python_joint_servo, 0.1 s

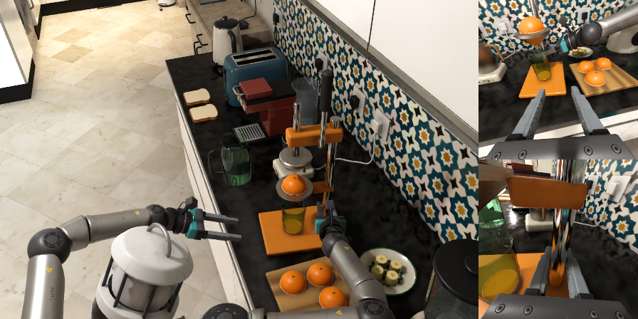R joints 83 109 -99 105 13 -14 -100, 410 -582 75, 90 -31 -32, -32 -95 0, 24. L joints 107 0 -115 80 11 24 -89, 372 -290 116, -13 -91 -40, -99 15 -1, 50. Torso joints 176. Camera -444 -113 1060, 75 -19 -64, -28 -96 -5
right.servo_j([1.443, 1.905, -1.725, 1.824, 0.218, -0.245, -1.745])
right.gripper.move(0.024)
left.servo_j([1.873, -0.006, -2.013, 1.404, 0.192, 0.417, -1.545])
left.gripper.move(0.050)
torso.move(0.176)

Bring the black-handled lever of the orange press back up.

right.servo_j([1.415, 1.892, -1.708, 1.761, 0.234, -0.193, -1.750])
right.gripper.move(0.014)
left.servo_j([1.871, -0.014, -2.015, 1.394, 0.192, 0.420, -1.543])
